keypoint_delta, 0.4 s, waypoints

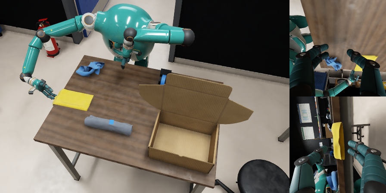R -584 1190 906, 85 9 -52, -7 100 5, 53, tips 0 -36 146, 12 34 147, -12 34 147. L -113 1012 1004, -18 98 9, -27 4 -96, 47, tips 0 32 146, 12 -31 147, -12 -31 147. Base. Camera 1184, 1 80 60, 100 -1 0

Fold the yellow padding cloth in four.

R520508478508487517512496513t500499500i500502500m500501500 L500500500499500496501500504t500500500i500500500m500500500 B500500500
